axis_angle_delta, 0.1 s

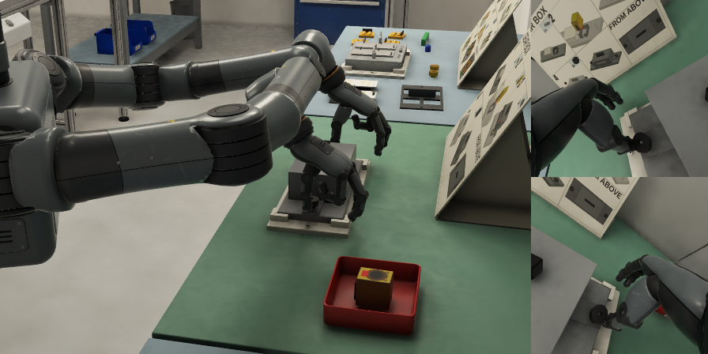R 587 17 50, 0 0 -100, 85 -53 0, 68, tips 16 4 124, 27 89 125, 6 88 125, -13 40 66. L 715 280 50, 0 0 -100, -96 29 0, 68, tips 16 -4 124, 27 -89 125, 6 -89 125, -13 -40 66. Base. Camera 237 -1214 666, 17 90 -40, 98 -19 -1

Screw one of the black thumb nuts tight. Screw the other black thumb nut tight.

right position: -0.2 1.6 0.0; rotation: -0.09 -0.99 0.08 0.2; gripper: 6.8; thumb: 0.0 0.0 0.0; index: 0.0 0.0 0.0; middle: 0.0 0.0 0.0; ring: 0.0 0.0 0.0
left position: 0.5 -1.4 0.0; rotation: 0.13 -0.92 0.38 0.2; gripper: 6.8; thumb: 0.1 0.0 0.0; index: 0.0 0.0 0.0; middle: 0.0 0.0 0.0; ring: 0.0 0.0 0.0
base: 0.0 0.0 0.0
